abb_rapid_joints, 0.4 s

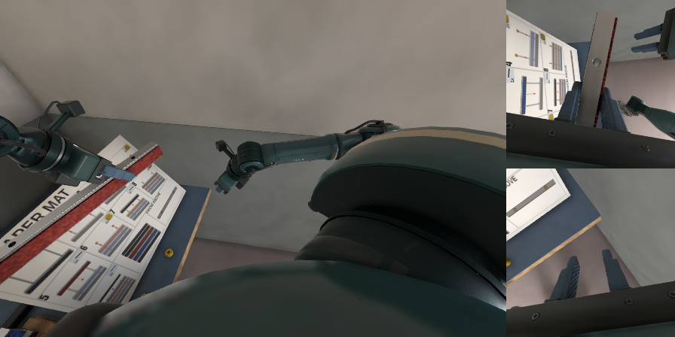R joints 40 64 -62 122 -138 60 43, 451 -240 127, 50 16 -85, 30 -95 0, 34. L joints 86 26 -80 94 -92 67 -2, 508 -21 295, 18 -48 -86, -93 -36 0, 27. Torso joints 436. Base. Camera 91 -56 605, 53 -46 -71, -66 -75 0
T_ROB_R: MoveAbsJ [40.0,63.9,-62.1,121.6,-137.7,60.4,42.7], vmax, fine, tool0;
T_ROB_R: g_MoveTo 33.6;
T_ROB_L: MoveAbsJ [85.6,26.1,-80.1,94.0,-92.4,67.3,-1.8], vmax, fine, tool0;
T_ROB_L: g_MoveTo 26.5;
Set_torso [435.7];
Set_base [0.0,0.0,0.0];

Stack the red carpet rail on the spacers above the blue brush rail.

T_ROB_R: MoveAbsJ [39.9,63.9,-62.1,121.7,-137.9,60.5,42.8], vmax, fine, tool0;
T_ROB_L: MoveAbsJ [85.8,26.1,-80.1,94.1,-92.3,67.7,-1.7], vmax, fine, tool0;
T_ROB_L: g_MoveTo 0.2;
Set_base [-32.4,50.1,5.4];
